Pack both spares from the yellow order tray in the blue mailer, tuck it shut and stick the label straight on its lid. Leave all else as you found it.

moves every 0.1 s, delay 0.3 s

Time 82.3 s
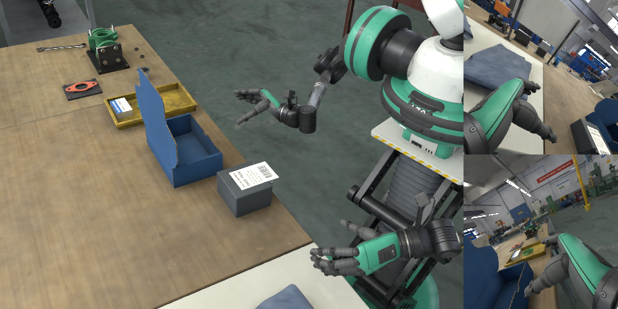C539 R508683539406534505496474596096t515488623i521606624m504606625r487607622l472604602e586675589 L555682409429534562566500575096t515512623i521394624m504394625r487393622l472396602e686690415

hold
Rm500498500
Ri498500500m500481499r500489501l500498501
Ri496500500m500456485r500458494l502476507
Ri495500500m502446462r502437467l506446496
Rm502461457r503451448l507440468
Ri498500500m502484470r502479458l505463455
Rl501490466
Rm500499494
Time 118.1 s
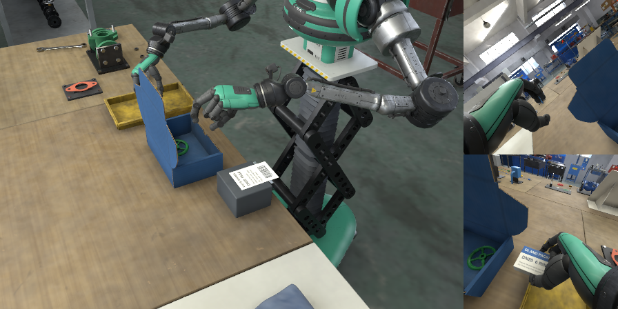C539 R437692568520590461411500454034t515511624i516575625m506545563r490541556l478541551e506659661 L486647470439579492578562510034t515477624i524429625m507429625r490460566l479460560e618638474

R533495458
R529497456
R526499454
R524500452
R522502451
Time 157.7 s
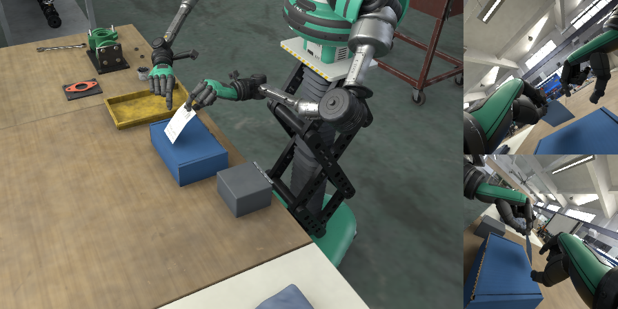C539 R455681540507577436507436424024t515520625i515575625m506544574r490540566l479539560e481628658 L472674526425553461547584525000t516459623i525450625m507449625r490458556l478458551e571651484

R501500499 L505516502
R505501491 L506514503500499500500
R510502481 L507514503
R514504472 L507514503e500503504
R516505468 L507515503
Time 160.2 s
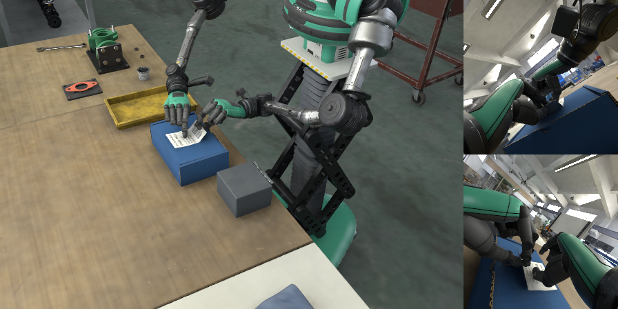C539 R468694519506576436507435424017t514527622i515575625m506544574r490540566l479539560e482640641 L478692529426553459546585527000t515463624i525449625m507448625r490458556l478458550e573658491

Rt501480502 L503499501t500507499i499491500r500501506l501502506
Rt501478502 L503500502t500505499r500501504
Rt501477502 L503500502l500500502
Rt500476502 L504499502r500500502l500500502
Rt500475501 L504499502t500499500
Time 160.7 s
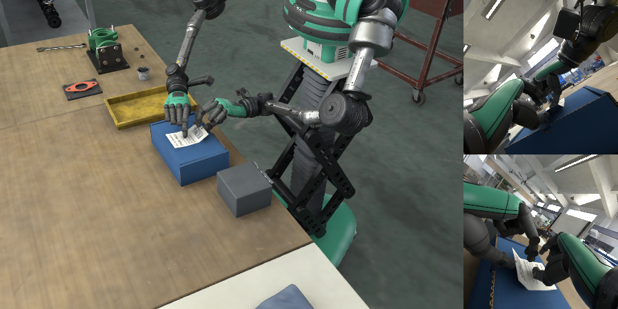C539 R468693519507576436507436424017t515527623i515575625m506544574r490540566l479539560e482640641 L479692530426553459545585527018t515472624i525440625m507439625r490460558l478460553e573658490

Rt499474501 L504500502t500498500r500500502
Rt499474501 L503500502r500500502l500500502
Rt498473500 L503500502t500497500r500500502
Rt498473500 L503500502r500500502
Rt498472500 L504500502t501497500l501500501
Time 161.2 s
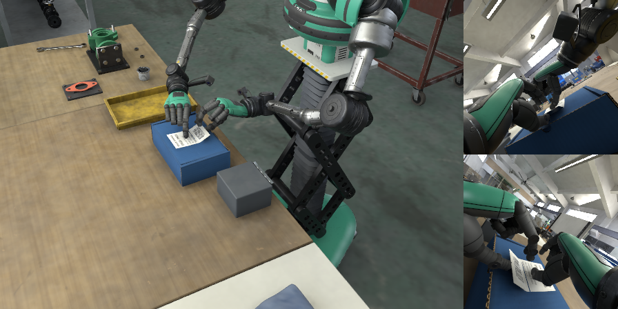C539 R468693519507576436507435424020t517524624i515575625m506544574r490540566l479539560e482640641 L480692530426553459545585527024t515476624i524437625m507437625r490460563l478461558e574658490

Rt497471500 L504499502
L504499502
Rt497470499 L502500501t500498500
L501501500t500498500
L501501501
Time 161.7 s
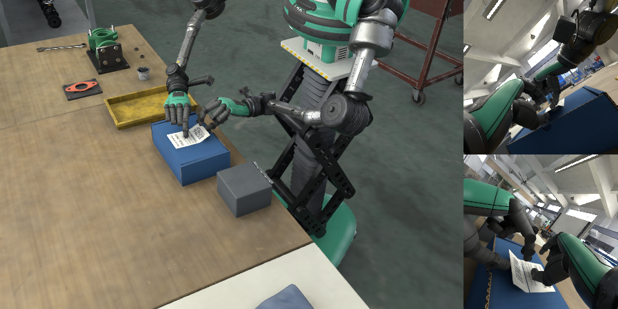C539 R468693518507576436507435424021t516523624i515575625m506544574r490540566l479539560e482640641 L481692531425553460545585527021t515473624i524437625m507437625r490460566l479461560e575658491

L502501501
L503501502
Rt499472499 Le498499499
Rt499473499
hold
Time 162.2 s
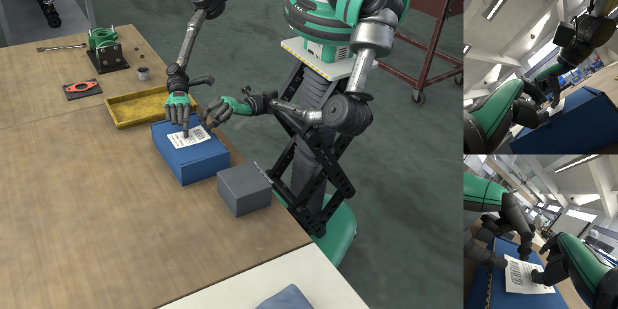C539 R469693518507576436507435424023t515521623i515575625m506544574r490540566l479539560e482640641 L483692532426553459546585528019t516470624i524437625m507437625r490460566l479461560e575659491

Rt499474500
Rt499475500
Rt499476500
Rt500478500
Rt500479500 L498500499
Rt500480500
Rt500482501
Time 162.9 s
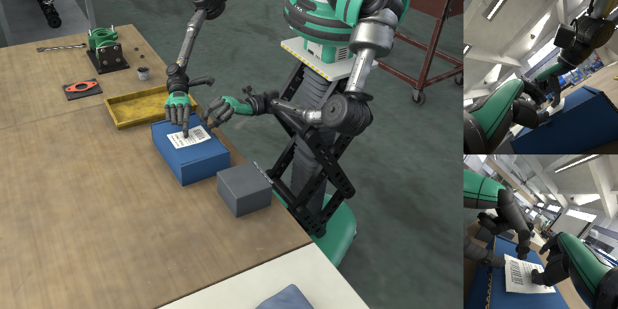C539 R469693518507576436507435424023t515521622i515575625m506544574r490540566l479539560e482640641 L484692532426553459546585528019t516470624i524437625m507437625r490460566l479461560e575658490

Rt501483501
Rt501484501
Rt501484501
hold
hold
Rt500484501
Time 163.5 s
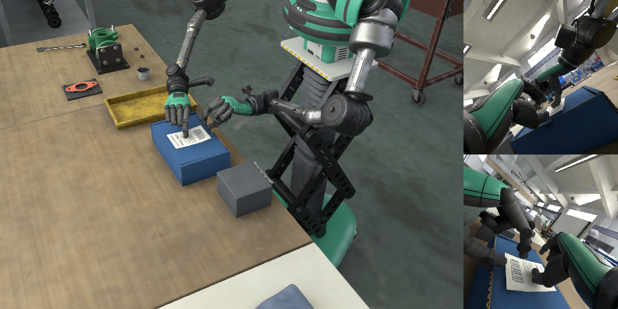C539 R468694518507576436507436424021t516523621i515575625m506544574r490540566l479539560e482640641 L484692532426553459546585528019t516470624i524437625m507437625r490460566l479461560e575658490

hold
hold
Rt500485502
R500507501
hold
Rt500486502
hold
Rt500487502
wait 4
Rt500487503
hold
Rt500486503
L501500496
L506499488501500499500
Rt499484503 L510498478501501498500
L512497470500501498500
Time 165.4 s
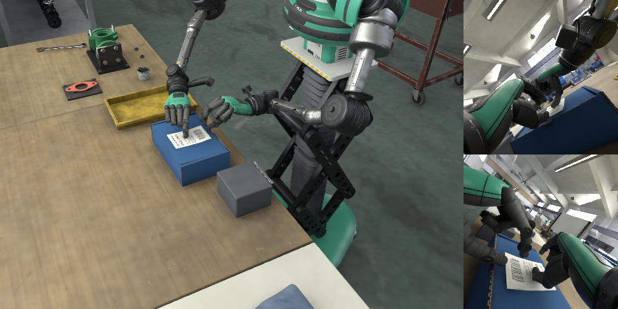C539 R468694519507576436507436424019t516525621i515575625m506544574r490540566l479539560e482640641 L484692532426553459546585528019t516470624i524437625m507437625r490460566l479461560e575658490

Rt499482503 L509499465500501498500e518482477
Rt498481503 L502502463500501498500e514481480
L496504464500501498500e510484484
Rt498480502 L494505469e507488489
R499508498t498479502 L495507478501500499500
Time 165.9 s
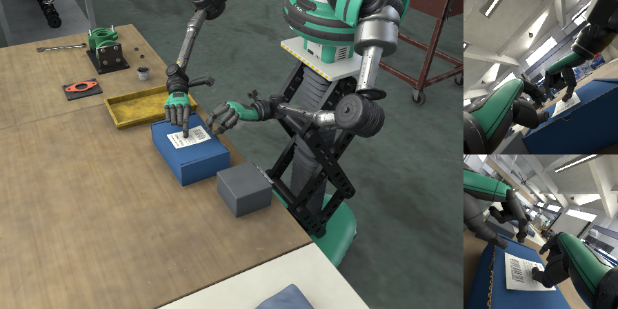C539 R468694519507576436507435424019t516525622i515575625m506544574r490540566l479539560e482640641 L488691522427555460548583527019t516470624i524437625m507437625r490460566l479461560e582653482

R498506492t498478502 L497508488500500499500
R497504487t497478502 L498509496
R494505483t497480501
R490506483t495483500
R484507486500500501500 Lt500505501
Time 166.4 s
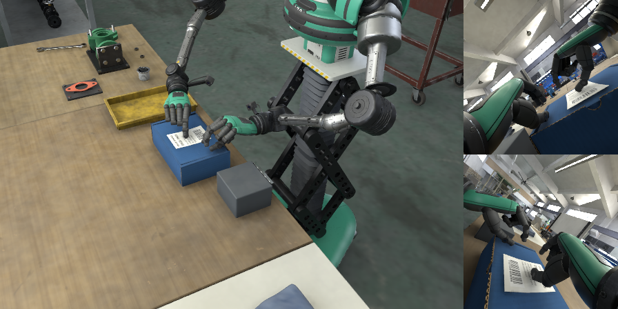C539 R468693518507576436507435424022t517522624i515575625m506544574r490540566l479539560e482640640 L486694508427557462550582527018t516469624i524437625m507436625r490460566l479461560e585647477

R481508493t492486500 Lt499506501
R482508505t491487500 Lt499507502
R485508514t489488499 Lt498508502
R491507518t489487499 Lt498509502
R498507518 Lt498509502
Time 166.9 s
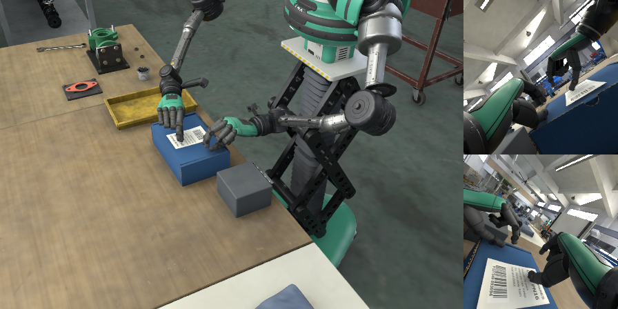C539 R464691512507577436508436424028t521516625i515575625m506544574r490540566l479539560e481638633 L486694508427557462550582527014t516465623i524437625m507436625r490460566l479461560e585648477

R507506515 Lt498510502
R513506512500500500500 Lt498511502
R517506511t501485501
R518506511 Lt499512502
R518506511t505486501 Lt499512502
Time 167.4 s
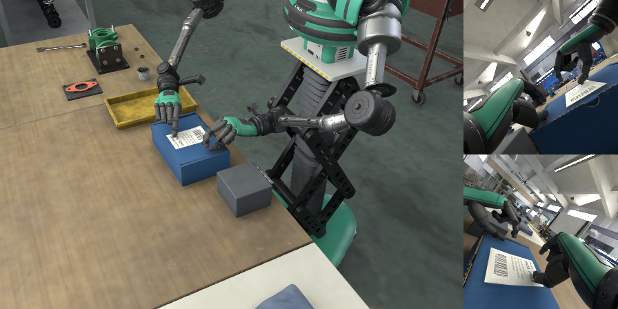C539 R462692519506576436508436424024t509520623i515575625m506544574r490540566l479539560e481638639 L486694508427557462550582527015t515466624i524437625m507436625r490460566l479461560e585648477

R518506510t507486501 Lt499513502
R518506510t508487501
R519506510t510487501 Lt499514502
R519506510t511488501
R518506506t510488501 Lt499514502
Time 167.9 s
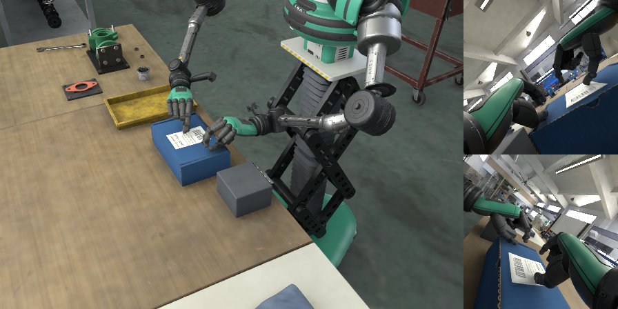C539 R470692524506576436508435424025t506519623i515575625m506544574r490540566l479539560e483639648 L486694508427557462550582527015t515467624i524437625m507436625r490460566l479461560e585648477

R517506497t509488501 Lt499515502
R514506488t507489501
R510506482
R503506481t503490501 Lt499515502
R493506484t501491501
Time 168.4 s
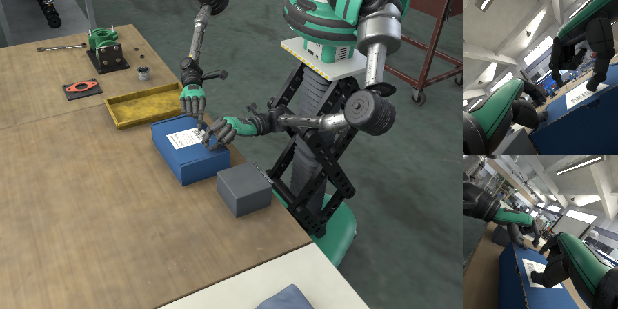C539 R479692527506576436508435424026t516518624i515575625m506544574r490540566l479539560e485641653 L486694508427557462550582527016t515468624i524437625m507436625r490460566l479461560e585648477

R486506487t499492501 Lt499516502
R482506488t497492501
R480505488
R481505489t494491501 Lt499517503
R484505492t492491501
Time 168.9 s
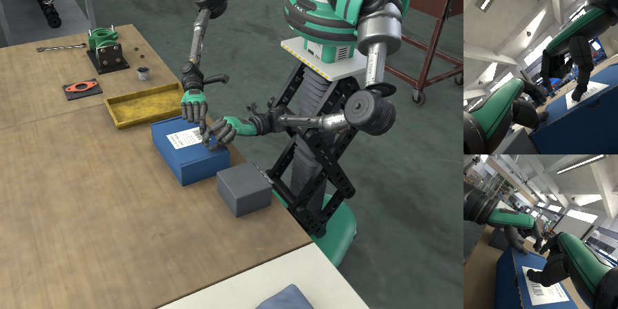C539 R480692520507577436508436424026t524518624i515575625m506544574r490540566l479539560e483641645 L486694508427557461550582526017t515468624i524437625m507436625r490460566l479461560e585648477

R490505496t491491500
Rt489491500 Lt499517502
Rt488490500
Rt487491500
R497501500 L499501498t498518501
